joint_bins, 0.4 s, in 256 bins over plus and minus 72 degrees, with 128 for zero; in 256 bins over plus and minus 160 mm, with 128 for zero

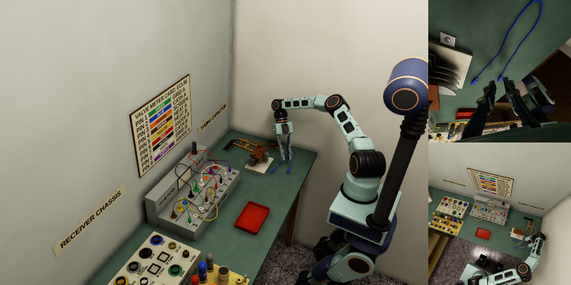R joints 55 76 50 58 -36 96 30, 458 -246 67, -42 39 -82, -67 -74 -1, 23. Torso joints 379. Base. Camera -104 1265 1226, 47 -68 -56, -83 -56 0

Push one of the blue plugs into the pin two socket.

127 130 127 126 128 129 127 42 128 128 128 128
